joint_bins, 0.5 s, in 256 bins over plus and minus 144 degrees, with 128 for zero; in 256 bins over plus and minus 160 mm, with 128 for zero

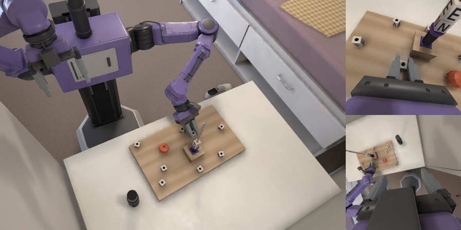R joints 156 24 78 70 -2 -132 99, 428 -101 473, 38 10 -92, 2 -99 -10, 94. L joints 119 75 56 131 23 79 58, 529 301 47, 70 16 -69, 21 -98 -1, 20. Torso joints 718. Base. Camera 895 -52 1042, -42 27 -87, 41 91 8

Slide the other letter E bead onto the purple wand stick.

128 128 128 128 128 128 128 255 138 126 134 125 141 135 116 1 128 128 128 128
